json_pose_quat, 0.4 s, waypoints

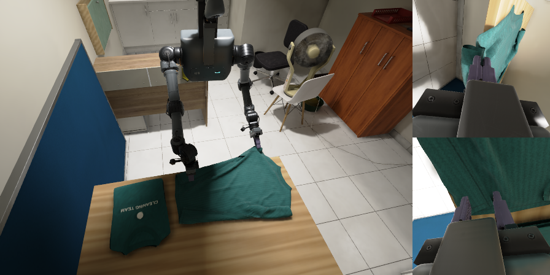R 666 -146 863, 1 0 -100, 99 11 1, 41. L 448 312 806, 86 9 -51, 50 6 86, 5. Base. Camera 1256 -118 1838, -66 6 -75, 9 100 1
{"right": {"position": [0.666, -0.146, 0.863], "rotation": [0.003, 0.668, 0.744, 0.002], "gripper": 0.041}, "left": {"position": [0.448, 0.312, 0.806], "rotation": [0.332, 0.579, 0.646, 0.370], "gripper": 0.005}, "base": [0.000, 0.000, 0.000]}

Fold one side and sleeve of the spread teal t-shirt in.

{"left": {"position": [0.457, 0.313, 0.828], "rotation": [0.308, 0.592, 0.661, 0.343], "gripper": 0.000}}
